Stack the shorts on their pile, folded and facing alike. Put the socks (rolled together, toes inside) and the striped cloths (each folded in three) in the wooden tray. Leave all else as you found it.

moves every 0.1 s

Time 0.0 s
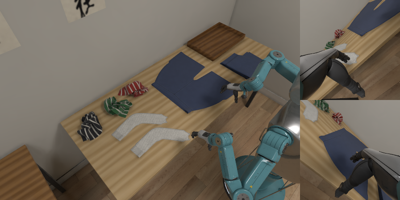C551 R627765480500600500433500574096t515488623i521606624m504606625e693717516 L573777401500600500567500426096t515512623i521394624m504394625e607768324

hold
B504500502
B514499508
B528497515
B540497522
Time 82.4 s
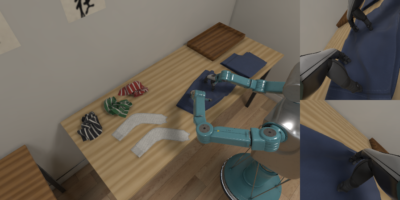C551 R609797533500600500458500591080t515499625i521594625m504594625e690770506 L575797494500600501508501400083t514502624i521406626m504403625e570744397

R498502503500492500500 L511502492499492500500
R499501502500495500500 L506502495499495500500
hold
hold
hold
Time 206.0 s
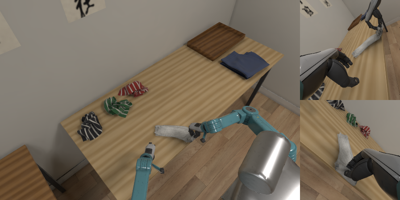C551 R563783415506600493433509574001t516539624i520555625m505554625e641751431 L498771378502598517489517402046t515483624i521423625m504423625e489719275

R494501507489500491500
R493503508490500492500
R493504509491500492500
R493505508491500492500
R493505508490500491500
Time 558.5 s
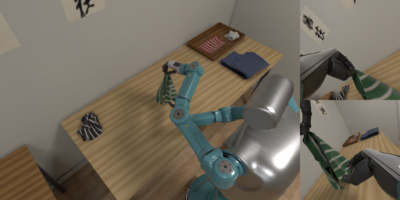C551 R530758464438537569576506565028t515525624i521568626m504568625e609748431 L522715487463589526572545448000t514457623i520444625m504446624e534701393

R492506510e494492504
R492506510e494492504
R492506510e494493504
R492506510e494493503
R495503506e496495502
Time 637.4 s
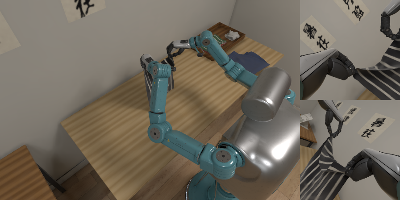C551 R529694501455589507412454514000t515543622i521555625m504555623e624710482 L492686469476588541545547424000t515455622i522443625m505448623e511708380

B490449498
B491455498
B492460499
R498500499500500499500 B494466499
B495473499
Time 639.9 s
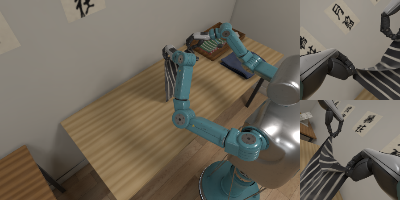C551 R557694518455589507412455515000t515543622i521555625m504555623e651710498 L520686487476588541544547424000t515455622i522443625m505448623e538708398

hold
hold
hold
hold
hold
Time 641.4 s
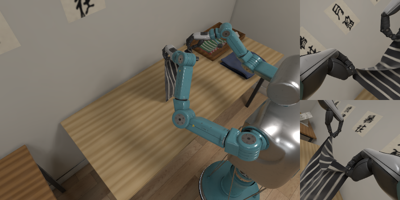C551 R557694518455589507412455515000t515543622i521555625m504555623e651710498 L520686487476588541544547424000t515455622i522443625m505448623e538708398

hold
hold
hold
hold
hold
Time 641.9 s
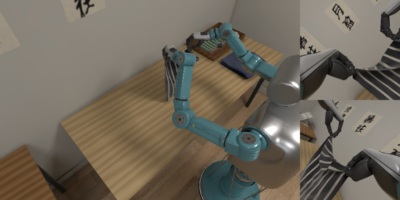C551 R557694518455589507412455515000t515543622i521555625m504555623e651710498 L520686487476588541544547424000t515455622i522443625m505448623e538708398

hold
hold
hold
hold
hold
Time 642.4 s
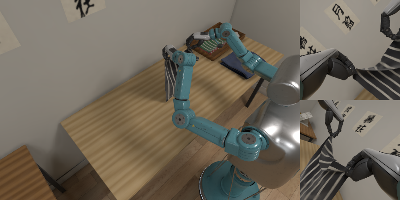C551 R557694518455589507412455515000t515543622i521555625m504555623e651710498 L520686487476588541544547424000t515455622i522443625m505448623e538708398

hold
hold
hold
hold
hold
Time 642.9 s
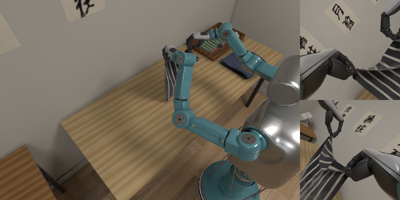C551 R557694518455589507412455515000t515543622i521555625m504555623e651710498 L520686487476588541544547424000t515455622i522443625m505448623e538708398

hold
hold
hold
hold
hold
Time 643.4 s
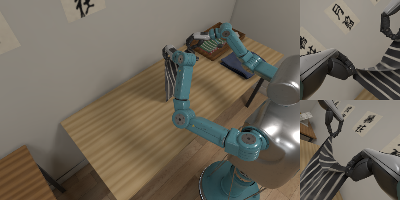C551 R557694518455589507412455515000t515543622i521555625m504555623e651710498 L520686487476588541544547424000t515455622i522443625m505448623e538708398

hold
hold
hold
hold
hold
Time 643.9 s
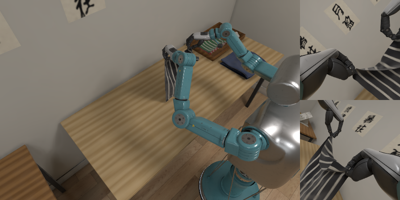C551 R557694518455589507412455515000t515543622i521555625m504555623e651710498 L520686487476588541544547424000t515455622i522443625m505448623e538708398

hold
hold
hold
hold
hold
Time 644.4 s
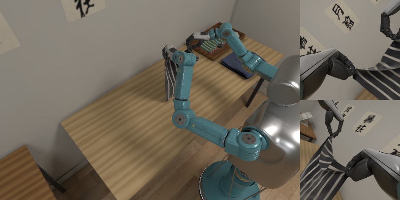C551 R557694518455589507412455515000t515543622i521555625m504555623e651710498 L520686487476588541544547424000t515455622i522443625m505448623e538708398

hold
hold
hold
hold
hold
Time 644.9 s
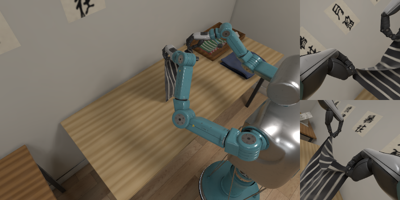C551 R557694518455589507412455515000t515543622i521555625m504555623e651710498 L520686487476588541544547424000t515455622i522443625m505448623e538708398

hold
hold
hold
hold
hold
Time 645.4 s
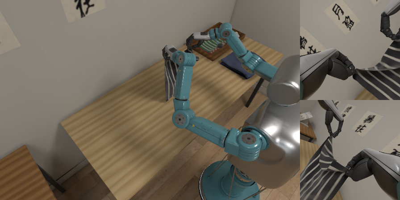C551 R557694518455589507412455515000t515543622i521555625m504555623e651710498 L520686487476588541544547424000t515455622i522443625m505448623e538708398

hold
hold
hold
hold
hold
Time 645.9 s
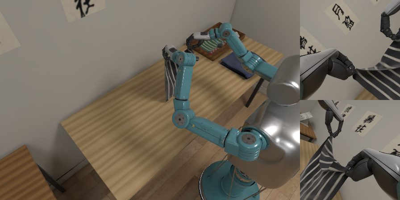C551 R557694518455589507412455515000t515543622i521555625m504555623e651710498 L520686487476588541544547424000t515455622i522443625m505448623e538708398

hold
hold
hold
hold
hold
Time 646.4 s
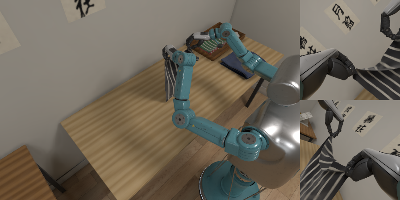C551 R557694518455589507412455515000t515543622i521555625m504555623e651710498 L520686487476588541544547424000t515455622i522443625m505448623e538708398

hold
hold
hold
hold
hold
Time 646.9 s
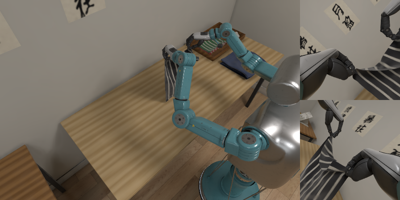C551 R557694518455589507412455515000t515543622i521555625m504555623e651710498 L520686487476588541544547424000t515455622i522443625m505448623e538708398

hold
hold
hold
hold
hold
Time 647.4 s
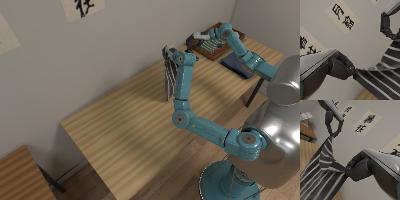C551 R557694518455589507412455515000t515543622i521555625m504555623e651710498 L520686487476588541544547424000t515455622i522443625m505448623e538708398

hold
hold
hold
hold
hold
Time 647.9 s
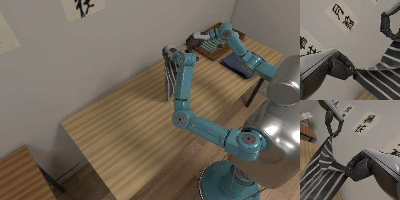C551 R557694518455589507412455515000t515543622i521555625m504555623e651710498 L520686487476588541544547424000t515455622i522443625m505448623e538708398

hold
hold
hold
hold
hold
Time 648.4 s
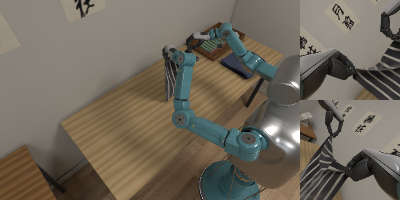C551 R557694518455589507412455515000t515543622i521555625m504555623e651710498 L520686487476588541544547424000t515455622i522443625m505448623e538708398

hold
hold
hold
hold
hold
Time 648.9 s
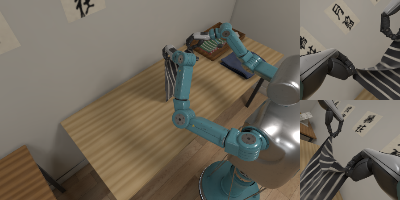C551 R557694518455589507412455515000t515543622i521555625m504555623e651710498 L520686487476588541544547424000t515455622i522443625m505448623e538708398

hold
hold
hold
hold
hold
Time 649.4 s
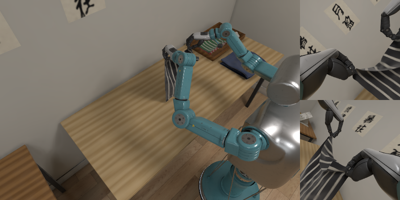C551 R557694518455589507412455515000t515543622i521555625m504555623e651710498 L520686487476588541544547424000t515455622i522443625m505448623e538708398

hold
hold
hold
hold
hold
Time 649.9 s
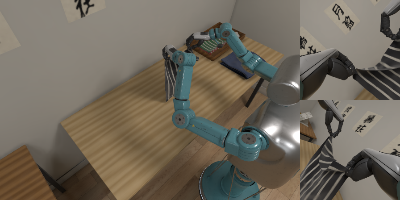C551 R557694518455589507412455515000t515543622i521555625m504555623e651710498 L520686487476588541544547424000t515455622i522443625m505448623e538708398

hold
hold
hold
hold
hold
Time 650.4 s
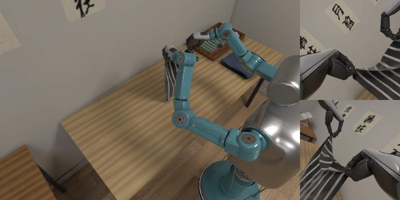C551 R557694518455589507412455515000t515543622i521555625m504555623e651710498 L520686487476588541544547424000t515455622i522443625m505448623e538708398

hold
hold
hold
hold
hold
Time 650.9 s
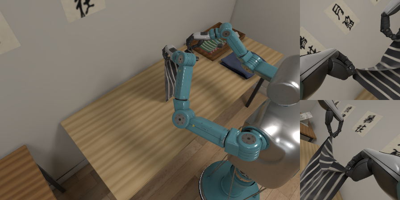C551 R557694518455589507412455515000t515543622i521555625m504555623e651710498 L520686487476588541544547424000t515455622i522443625m505448623e538708398

hold
hold
R499501501 L499500501
R495503508500501501500 L496500507
R491506515501502503500 L492500514501499501500
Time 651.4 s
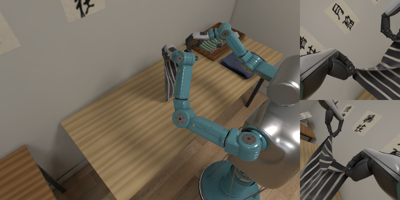C551 R555695520455589508413454516000t515543622i521555625m504555623e651710498 L519686489476588541544547424000t515455622i522443625m505448623e538707398

R489508518501503504500 L490501517502499501500
R489510519501504504500 L490501517502499501500
R489509518501504504500 L489500517502498501500
R489508518501503503500 L490501517502498501500
R489508519501503503500 L490501517502499501500
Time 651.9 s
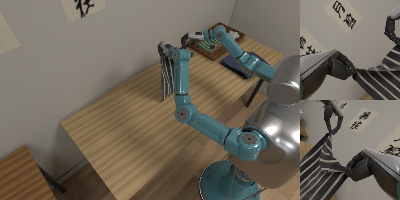C551 R549699530450586512417448520000t515543622i521555625m504555623e648710497 L513687498474586543545550426000t515455622i522443625m505448623e541704403

R489508518501503504500 L490501517502499501500
R489507516501504504500 L489501516502499501500
R488506514502504504500 L489502515502500501500
R488506514502503503500 L488502513503500502500
R488506513501503503500 L488502513
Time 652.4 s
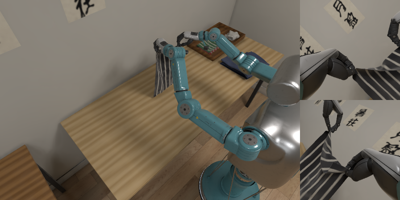C551 R543703538445582516421443524000t515543622i521555625m504555623e645709494 L507688506472584545545554429000t515455622i522443625m505448623e544700407

R488505513501504503500 L488502513502500502500
R489506514502504503500 L488502513503500502500
R488506513502503504500 L488503513
R488506514501503504500 L487502514502500501500
R488505513501504503500 L488501514503500501500
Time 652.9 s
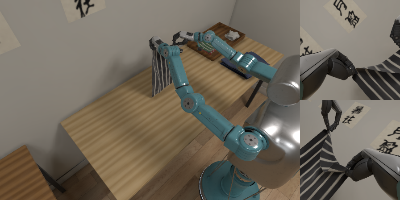C551 R536706546441578521427438527000t515543622i521555625m504555623e639704491 L500689513470582548543557430000t515455622i522443625m505448623e549694411

R489506512501504503500 L489503512
R493509507 L494507507501500501500
R499513502 L499511502501500501500
R502514499 L501514499
R502515498 L501515498
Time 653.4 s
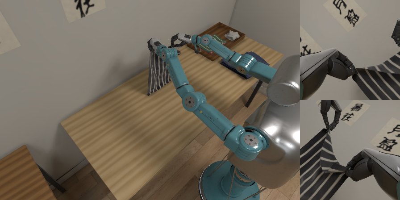C551 R534711548440577524429436529000t515543622i521555625m504555623e637702489 L498694515469581550543559431000t515455622i522443625m505448623e550693412

R501514498 L501514498
R502514498 L502514497
R505515494500499499500 L506516494499500500500
R509517490499497498500 L509518490
R511518489499496497500 L511518487499500499500
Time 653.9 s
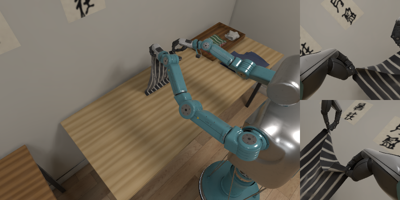C551 R537720545441578522427437527000t515543622i521555625m504555623e640712490 L501702512469581549543558431000t515455622i522443625m505448623e547705409

R511518488499496497500 L512518486498500499500
R511517488499496497500 L511517487498500499500
R511518488499495497500 L511518487498500499500e494520486
R512520487498495496500 L513521485498500498500
R514522484498496496500 L515523482498500498500
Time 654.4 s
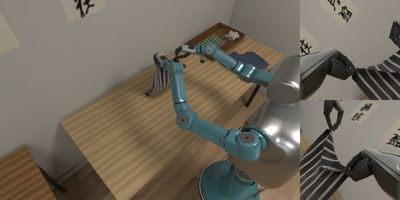C551 R543730538445582516421443522000t515543622i521555625m504555623e647723491 L508712504471583547544555429000t515455622i522443625m505448623e544717401

R515523483499496495500 L516524481497500498500
R516524483499496495500 L517524481497500498500
R516524483498496495500 L516525481497500498500
R515524483498496496500 L516525481497500498500
R515524483499495496500 L517526480497500498500
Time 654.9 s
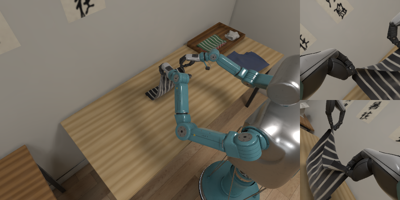C551 R552742528451586511415450518000t515543622i521555625m504555623e656734490 L517725494473586543546551427000t515455622i522443625m505448623e544730392

R516525482499495496500 L518527480
R517526482499496496500 L518528480498500499500
R516526482499496496500 L518528479497500499500
R516525483499495496500 L517527479e502518478
R516525482499495496500e519511498 L517527479498500499500
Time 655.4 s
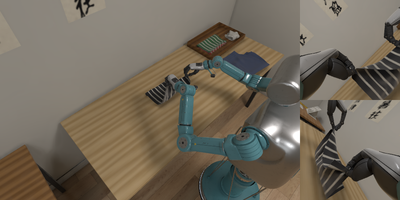C551 R561756519456590506411456511000t515543622i521555625m504555623e666743488 L526740483474588540547548426000t515455622i522443625m505448623e546742382

R516526482499496496500 L517528480498500498500
R516526482499496496500 L518528480
R516526482499495496500 L518528479498500499500
R516525483500495496500 L518527479498501499500
R515521484500496496500 L517525480497500499500
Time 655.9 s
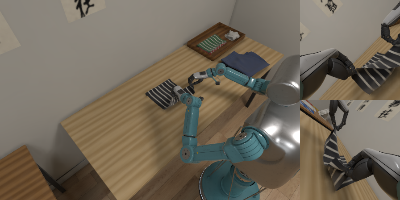C551 R570769510462593502407462504000t515543622i521555625m504555623e675748486 L536755472477590537548544424000t515455622i522443625m505448623e550751370

R514519485500497496500 L516524480497500499500
R513517486499497496500 L517523480497500498500
R513517486499496497500 L517523480
R513516486500496497500 L516523480498500498500
R514517486500497496500 L517523480497500498500
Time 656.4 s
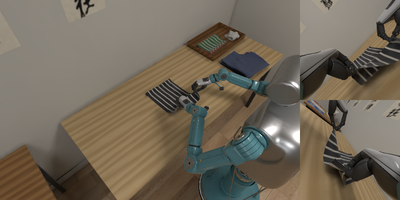C551 R577778502468595500405468499000t514543622i521555625m504555623e682752484 L545767461479592534549539422000t515455622i522443625m505448623e555757359

R513517486500497496500 L517523480497500499500e507506481
R513517486500497497500 L516523480497500499500
R513517486500496497500 L516523480497500498500
R513516486500496496500 L516522480497500498500
R512513488 L515519482497500498500
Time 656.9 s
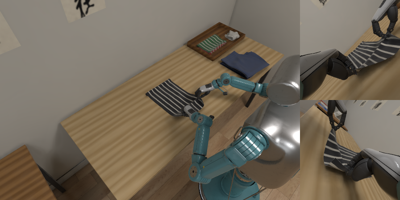C551 R585787495474597498404474493000t514543622i521555625m504555623e688754482 L554779451482594529550534420000t515455622i522443625m505448623e560760348

R511509489499498497500 L513517484497500498500
R510507490500498497500 L512515485497500498500
R509507490500498497500 L512515485497500498500
R510507490 L512515485497500499500
R510507491500499498500 L512514485497500499500
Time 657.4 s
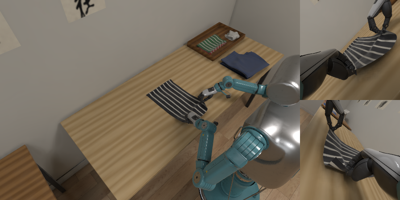C551 R590791489478598498403478490000t514543622i521555625m504555623e693755480 L561787443485596524551529419000t515455622i522443625m505448623e564762341

R509507492500499497500 L511513487497500498500
R507506492500498496500t503512496 L509512489496500497500
R507506492500498496500 L508511490496500497500
R507506493500499497500 L507509490496500498500
R505504496500500498500t503512495i499488495m500497499 L505506493
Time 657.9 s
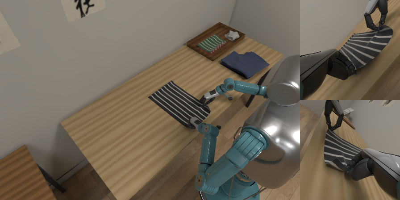C551 R594794485484599497402484488000t514544622i521555625m504555623e695755479 L565792437489598518552521417000t515455622i522443625m505448623e567762337

Le497498499
R499500500
hold
R500500500
hold
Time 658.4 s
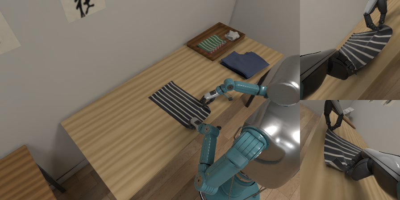C551 R594795485485599498402484488000t514544622i521555625m504555624e695755479 L566793437489598518552521417000t515455622i522443625m505448623e566761337

hold
hold
hold
hold
R501502501501500498500 L500503497498500499500
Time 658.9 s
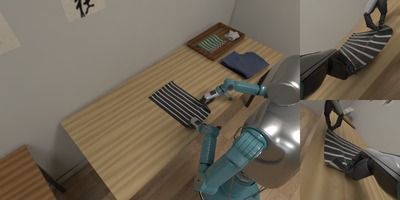C551 R594795485485599498402485488000t514544622i521555625m504555624e695755479 L566793436489598518552521417000t515455622i522443625m505448623e566761337

R503503502501500497500 L500505495497500498500
R503502501500500497500t502508498i499491497m500498500 L500504495497500498500t502492497i499509496m499500500
R503501501t501497501i500499499m500502501 L500502496t501502500i499503498m499496501
Rt501490502i500504500m500505501 Lt500511502i499497500m500492502
R502501501m500504501 L501500498i500498500m500494502
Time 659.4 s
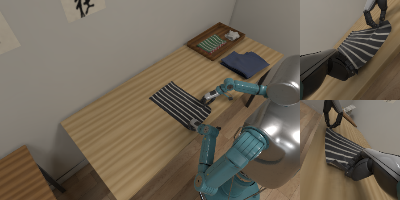C551 R596796486488599498401488488004t515538623i521557625m504558625e695755480 L566794434491599514552517417003t515461623i521443625m504443624e566761336

R502500501500500499500t501488502i500508501m500506501 L501500498t500513502i500492501m500492501
R502500500t500495501i500504501m500503501 L501500498t500505501i500497501m500497501
R502500500t500493500i500507500m500506500 L500500498499500500500t500507500i500493500m500493500
Rt500499500i500501500m500502500 L500500498t500502500i500498500m500498500
R502500501t500494500i500506500m500506500 L501500498t500507500i500493500m500493500
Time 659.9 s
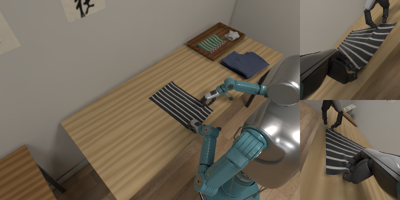C551 R597796486489599498401489488020t515529625i521564625m504564625e696755480 L566794433491599514552516416020t515471624i521436625m504436625e566761335

R502498501t500498500i500502500m500502500 L501499498500500499500t500502500i500498500m500498500
R501492500501503499500t500493500i500507500m500507500 L500494499500499499500t500506500i500494500m500493500
R499486500501506499500t500499500i500501500m500501500 L499489499500498500500t500501500i500499500m500499500
R498483499500508500500t500494500i500506500m500506500 L499486499500498500500t500507500i500494500m500494500
R498483499500509500500t500498500i500501500m500501500 L498485501500498500500t500502500i500498500m500499500
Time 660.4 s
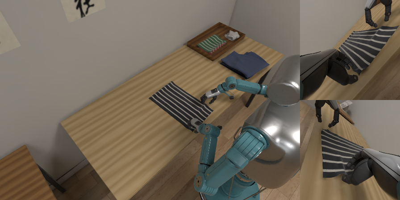C551 R597790486490599500401490497033t515523625i521571626m504571625e696755480 L566790433491599513555516418033t515477625i521429625m504429625e565761335

R494485500500513500500t500494500i500506500m500506500 L492486510499497500500t500506500i500494500m500494500
R489487502500517500500t500498500i500501500m500501500 L485488519498497499500t500502500i500499500m500499500
R487489503500519500500t500495500i500505500m500505500 L481489524498498499500t500505500i500495500m500495500
R487489503500519500500t500498500i500501500m500501500 L481489525499498499500t500502500i500499500m500499500
R487489502500519500500t500495500i500505500m500505500 L481489524499498499500t500505500i500495500m500495500
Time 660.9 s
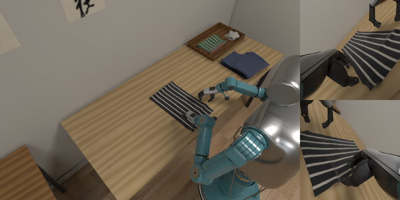C551 R591783488490599503404490528042t515518625i521575626m504576626e689758475 L558783443492599511558513420043t515482624i521424626m504424625e563762348

R487488503500519500500t500498500i500501500m500501500 L481489524499497499500t500502500i500499500m500498500
R487488503500519500500t500496500i500504500m500504500 L481488525499497499500t501504500i500496500m500496500e490494529
R488489502501518500500i500503500 L483489523499498499500
R493494501501511500500 L489493514
R497498500 Lm500499500
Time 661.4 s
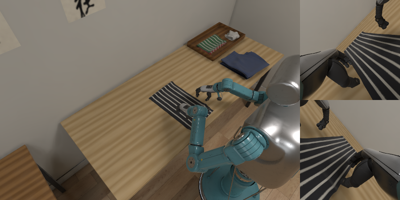C551 R586778489491599506416490553051t515514625i521580626m504580626e678761470 L550779453494599508561510422051t515486625i521420626m504420625e558759361

Lt500501500
R500500500500500500500
hold
L500500500
hold
R500501499
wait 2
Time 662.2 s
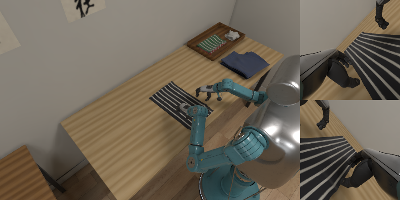C551 R586779489491599506416489553051t515514625i521580626m504580626e678761470 L550779453494599509561511422052t515487625i521420626m504420625e558759361

hold
R497509504499501499500t500499500i500501500m500501500 L497509504498500499500t500501500i500499500m500499500
R495519509498502497500t500498500i500502500m500502500 L494519508497501498500i500498500
R494523512498503497500 L493523510497502498500m500499500
R494523512498503497500t500498500 L494523510497502498500t500502500m500498500
